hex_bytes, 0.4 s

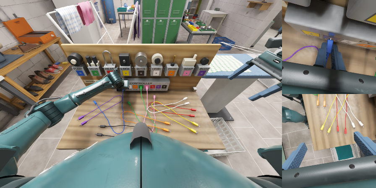R 401 260 270, -43 90 -2, 0 1 100, 110. L -132 490 485, 1 86 52, 100 -1 0, 12. Base. Head 0 49. Camera 575, 0 75 66, 100 0 0

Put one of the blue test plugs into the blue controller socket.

800800800800800800004874801844800800800FFF800800800800800
